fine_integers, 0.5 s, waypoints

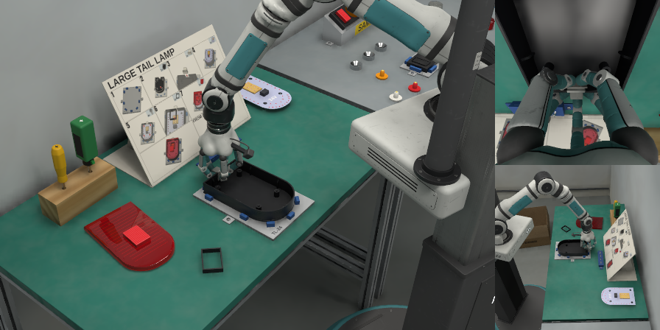R 484 348 34, 4 -2 -100, 60 80 1, 21, tips 0 -18 145, 13 -9 144, 9 13 145, -14 19 146, -18 -5 145. Base. Camera -697 1049 1140, 65 -44 -62, -55 -84 2
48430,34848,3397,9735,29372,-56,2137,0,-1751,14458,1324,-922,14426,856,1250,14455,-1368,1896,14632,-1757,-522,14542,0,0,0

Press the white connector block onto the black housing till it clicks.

48326,34843,2581,9760,29505,-52,714,0,-236,13584,-774,199,12981,-507,-619,12995,330,-486,13037,711,230,12955,-37,21,1
